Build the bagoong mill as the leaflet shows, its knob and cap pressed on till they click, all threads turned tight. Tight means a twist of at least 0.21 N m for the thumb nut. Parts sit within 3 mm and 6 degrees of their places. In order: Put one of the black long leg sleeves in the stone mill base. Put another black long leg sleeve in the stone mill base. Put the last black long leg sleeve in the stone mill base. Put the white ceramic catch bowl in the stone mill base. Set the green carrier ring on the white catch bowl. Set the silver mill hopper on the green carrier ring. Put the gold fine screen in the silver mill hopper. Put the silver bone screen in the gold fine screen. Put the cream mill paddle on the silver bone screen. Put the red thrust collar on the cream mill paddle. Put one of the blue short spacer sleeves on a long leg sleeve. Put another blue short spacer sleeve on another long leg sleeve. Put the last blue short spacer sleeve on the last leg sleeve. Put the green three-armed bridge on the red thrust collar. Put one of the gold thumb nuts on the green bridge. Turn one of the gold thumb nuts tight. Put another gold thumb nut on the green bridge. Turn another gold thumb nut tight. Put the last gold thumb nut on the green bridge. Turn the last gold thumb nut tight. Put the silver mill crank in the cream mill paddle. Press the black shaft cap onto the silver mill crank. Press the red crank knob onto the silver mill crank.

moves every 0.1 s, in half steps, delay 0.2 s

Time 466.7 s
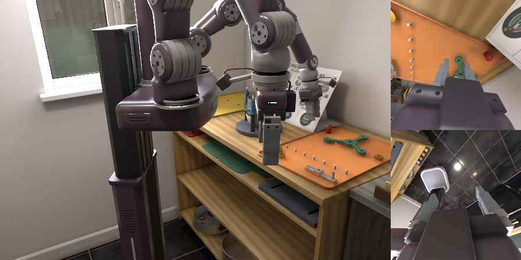C522 R533574396499600501488500401094e504464432 L625623565518598490562496578034e569512561

L560534475493474495500
L541524483495482495500
L524514489495490497500
L509506496
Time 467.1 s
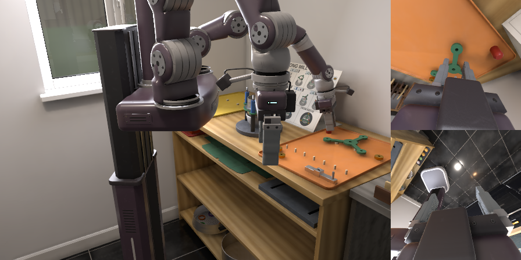C522 R533574396499600501488500401094e504464432 L637630561521597489547500588034e574526558

L502500500500498498500
hold
hold
hold
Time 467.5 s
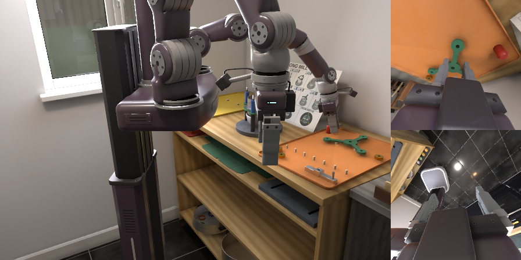C522 R533574396499600501488500401094e504464432 L638630560522597488546500589034e574528558

L502516498
L507532494500500498500
L509540494
L509540494500498498500
L507528496
